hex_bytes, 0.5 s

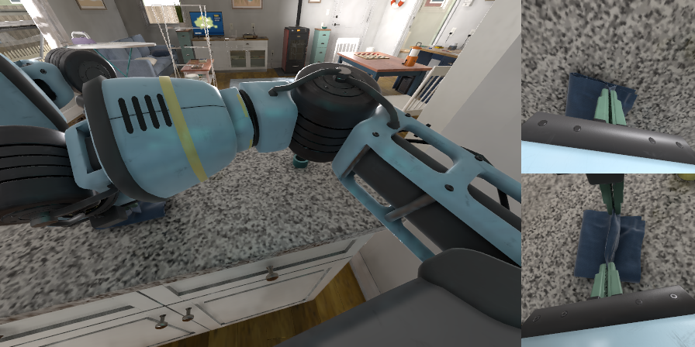R -267 285 213, -29 83 48, 86 0 51, 2. L -298 287 330, 0 100 1, 96 -1 29, 2. Camera 1252, 0 69 73, 100 0 0

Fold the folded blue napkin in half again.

6E78728A56E27809B0F9D7948D1929807806876FCF
